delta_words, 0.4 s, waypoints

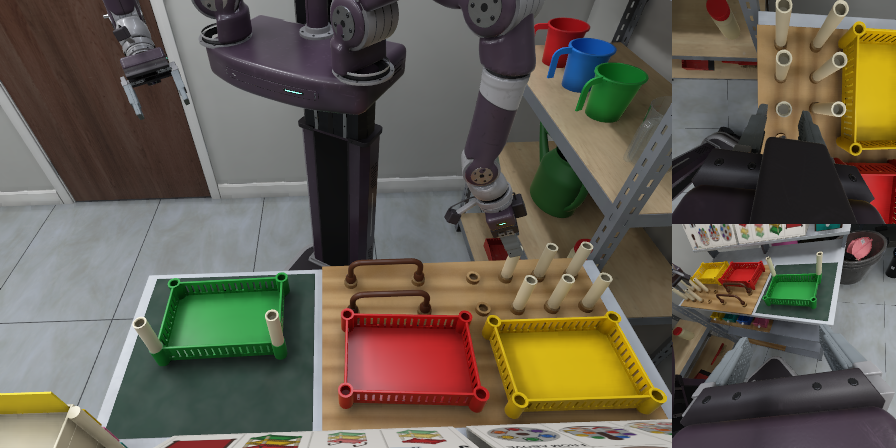R -405 478 866, 39 59 -71, -91 9 -41, 94. L 357 672 608, 48 88 -7, -14 0 -99, 46. Base. Camera 803, -2 71 71, 100 3 0

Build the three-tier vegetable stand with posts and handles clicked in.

R right 0 L right 17 down 31 near 3 cw 1 B500500500
